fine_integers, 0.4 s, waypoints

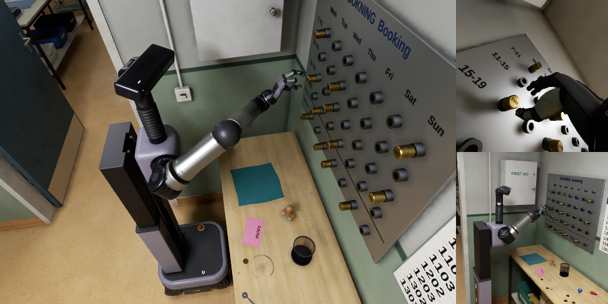R 618 142 1345, 100 0 -1, 1 0 100, 40, tips 13 12 105, 20 65 106, 5 65 106, -8 34 56. Base. Camera 279 -757 1994, 2 66 -75, 99 -12 -7
61800,14168,134507,12111,12169,12035,4036,1299,1242,10496,2009,6542,10563,502,6535,10551,-833,3380,5585,0,0,0

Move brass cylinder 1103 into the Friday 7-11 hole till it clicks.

66318,15108,134020,12106,12112,12098,4035,1264,1203,10499,2013,6587,10562,487,6585,10554,-805,3327,5558,-20,-4,-1
